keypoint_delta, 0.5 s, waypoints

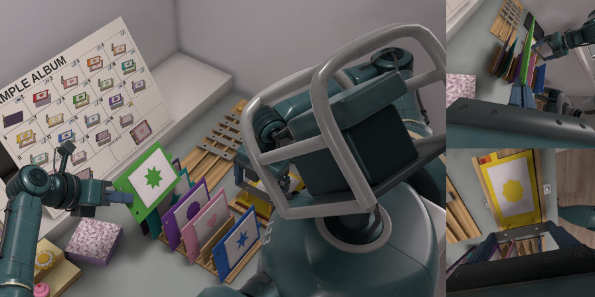R 86 955 827, -1 100 1, 81 1 -59, 104. L -194 853 719, 69 61 39, 72 -54 -43, 2. Base. Camera 1037, 0 70 71, 100 0 0

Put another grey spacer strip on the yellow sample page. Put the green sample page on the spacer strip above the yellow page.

R500508500507501495494500505 L500500499497503503503498499 B501501500
